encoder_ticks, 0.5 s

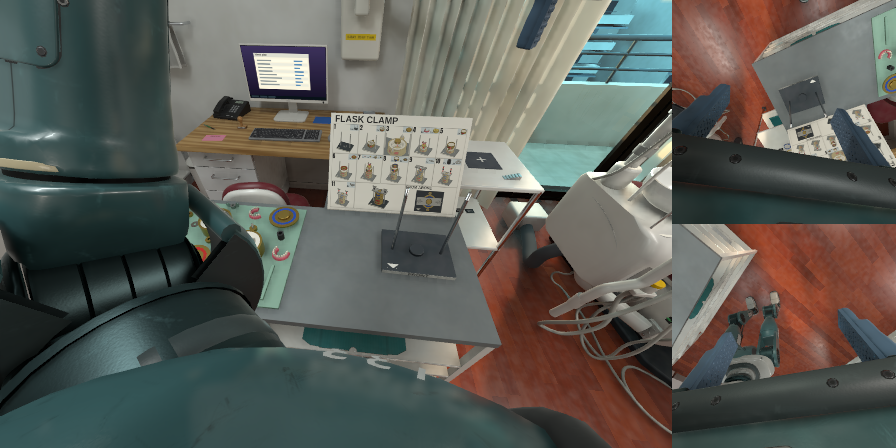R joints -14 134 41 95 -45 103 -148, 373 -304 476, 0 0 -100, 0 -100 0, 110. L joints 153 14 -112 79 -30 100 -121, 353 37 524, -1 -1 -100, 0 100 -1, 110. Torso joints 496. Base. Head 42 45. Camera 90 54 546, 53 47 -71, 67 -74 0
1887,3570,2516,3126,1537,3216,362,110,3790,2203,773,2952,1708,3189,671,110,496,0,0,2048,2527,2560

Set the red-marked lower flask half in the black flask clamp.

1887,3570,2516,3127,1537,3215,363,110,3720,2323,827,2994,1651,3204,681,110,496,0,0,2048,2527,2560
